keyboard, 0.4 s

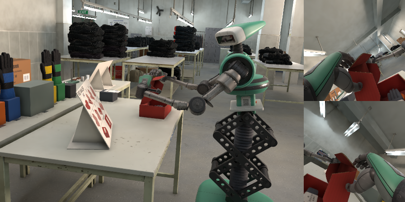R 44 308 2133, -31 44 -84, -15 -90 -42, 61, tips 15 8 124, 21 84 125, 4 84 126, -12 85 122, -27 87 109. L 3 312 1916, 15 44 89, -8 90 -43, 61, tips 14 -9 124, 21 -85 125, 4 -85 125, -13 -85 122, -28 -87 109. Base. Camera 1305, 1 21 98, 100 -5 0

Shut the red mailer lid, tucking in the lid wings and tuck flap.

R> d32 f11 s14 x1 L> d34 f14 s5 x2 thumb 1 0 0
